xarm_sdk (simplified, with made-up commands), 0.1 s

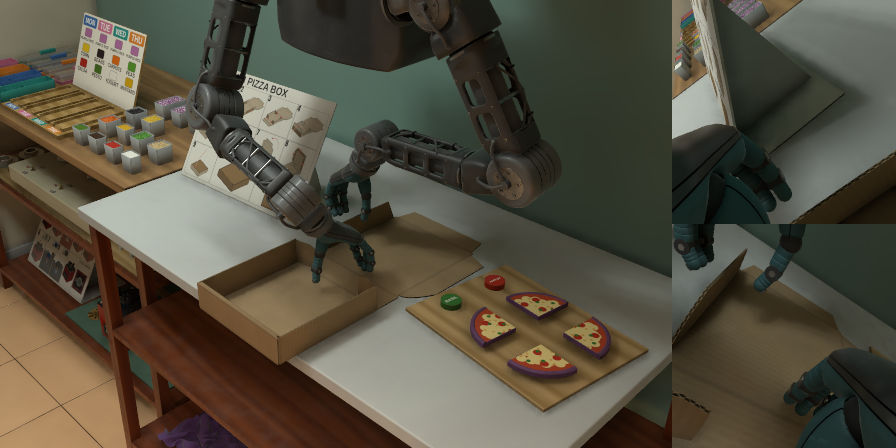R 123 83 894, 1 1 -100, -97 23 -1, 96, tips 15 -7 124, 21 104 125, 5 103 127, -13 105 121. L -26 -18 934, 0 10 -100, 5 99 10, 50, tips 15 -15 124, 21 -80 125, 4 -80 125, -13 -79 122. Base. Camera 1133 1084 1793, -62 -62 -49, -71 71 0
right.set_servo_cartesian([123.0, 83.0, 893.9, -179.5, 0.5, -103.1])
right.set_gripper_position(846)
right.move_thumb(15.4, -7.0, 123.8)
right.move_index(21.3, 104.0, 124.8)
right.move_middle(5.0, 103.0, 127.3)
right.move_ring(-12.5, 104.7, 121.4)
left.set_servo_cartesian([-25.5, -18.0, 933.9, 174.4, -0.4, 177.1])
left.set_gripper_position(442)
left.move_thumb(15.1, -14.7, 124.1)
left.move_index(21.0, -79.5, 125.1)
left.move_middle(4.0, -79.8, 125.0)
left.move_ring(-13.0, -79.0, 121.7)
base.move(0.0, 0.0, 0.0)

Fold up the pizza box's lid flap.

right.set_servo_cartesian([178.2, 77.3, 895.9, -179.5, 0.5, -110.1])
right.set_gripper_position(849)
right.move_thumb(14.7, -9.5, 123.5)
right.move_index(21.4, 103.8, 125.1)
right.move_middle(4.2, 103.8, 125.1)
left.set_servo_cartesian([-45.2, -2.7, 937.9, 175.1, -0.3, 169.6])
left.set_gripper_position(439)
left.move_thumb(15.4, -14.3, 124.2)
left.move_index(21.0, -78.7, 125.1)
left.move_middle(3.9, -79.5, 124.9)
left.move_ring(-12.9, -78.9, 121.5)
base.move(0.0, 0.1, 0.0)
